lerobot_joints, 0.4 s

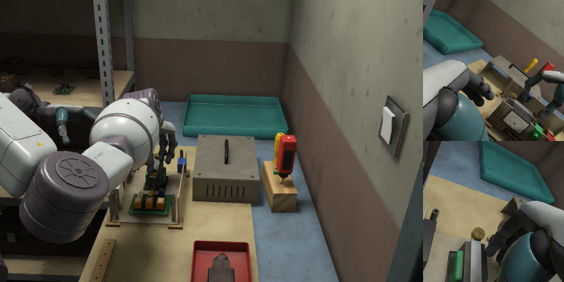R joints 47 58 -56 119 45 -57 26, 571 -191 910, -1 -1 -100, 85 52 -2, 51, tips 28 12 155, 33 84 155, 9 83 155. L joints -11 32 -14 130 54 -31 43, 414 43 936, 7 -92 -39, -100 -7 0, 105, tips 21 5 153, 30 -121 155, 6 -121 154. Torso joints 553. Base. Camera 77 -1203 1549, 50 74 -45, 84 -54 3
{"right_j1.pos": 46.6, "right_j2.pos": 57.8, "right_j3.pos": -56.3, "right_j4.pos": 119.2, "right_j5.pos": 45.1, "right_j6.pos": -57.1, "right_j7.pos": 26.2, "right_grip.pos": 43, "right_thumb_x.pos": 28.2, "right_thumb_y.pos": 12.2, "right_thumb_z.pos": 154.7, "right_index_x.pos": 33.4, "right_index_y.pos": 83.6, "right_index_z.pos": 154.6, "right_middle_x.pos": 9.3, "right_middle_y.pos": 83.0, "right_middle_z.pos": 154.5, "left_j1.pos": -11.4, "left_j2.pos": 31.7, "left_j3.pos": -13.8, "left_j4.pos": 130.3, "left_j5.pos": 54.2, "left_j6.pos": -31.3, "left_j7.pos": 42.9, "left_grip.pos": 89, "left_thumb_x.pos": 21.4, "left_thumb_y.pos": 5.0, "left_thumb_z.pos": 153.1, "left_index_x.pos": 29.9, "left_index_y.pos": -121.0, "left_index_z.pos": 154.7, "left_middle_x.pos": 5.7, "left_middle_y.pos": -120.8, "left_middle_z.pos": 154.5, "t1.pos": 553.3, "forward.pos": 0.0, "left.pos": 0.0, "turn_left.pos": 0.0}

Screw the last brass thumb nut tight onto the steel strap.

{"right_j1.pos": 45.6, "right_j2.pos": 59.7, "right_j3.pos": -55.9, "right_j4.pos": 120.6, "right_j5.pos": 45.6, "right_j6.pos": -54.2, "right_j7.pos": 25.1, "right_grip.pos": 18, "right_thumb_x.pos": 22.8, "right_thumb_y.pos": 37.5, "right_thumb_z.pos": 151.0, "right_index_x.pos": 32.8, "right_index_y.pos": 77.0, "right_index_z.pos": 153.0, "right_middle_x.pos": 8.3, "right_middle_y.pos": 76.5, "right_middle_z.pos": 151.9, "left_j1.pos": -11.4, "left_j2.pos": 31.7, "left_j3.pos": -13.8, "left_j4.pos": 130.4, "left_j5.pos": 54.2, "left_j6.pos": -31.3, "left_j7.pos": 43.0, "left_grip.pos": 89, "left_thumb_x.pos": 21.5, "left_thumb_y.pos": 4.6, "left_thumb_z.pos": 153.2, "left_index_x.pos": 29.9, "left_index_y.pos": -120.9, "left_index_z.pos": 154.7, "left_middle_x.pos": 5.7, "left_middle_y.pos": -121.0, "left_middle_z.pos": 154.5, "t1.pos": 553.1, "forward.pos": 0.3, "left.pos": 0.1, "turn_left.pos": 0.0}
